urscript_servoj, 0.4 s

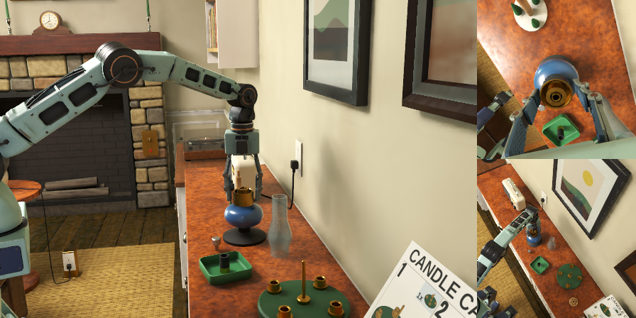R joints 4 53 16 60 -14 69 129, 666 46 138, -1 0 -100, 89 -46 -1, 68. Torso joints 377. Camera 145 -1065 542, 40 88 -24, 91 -42 -3
servoj([0.0685, 0.9175, 0.2845, 1.0559, -0.2435, 1.2081, 2.2494])
rq_move(129)
set_torso([0.377])

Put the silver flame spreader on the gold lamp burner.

servoj([0.0683, 0.9077, 0.2853, 1.0471, -0.2403, 1.2263, 2.2434])
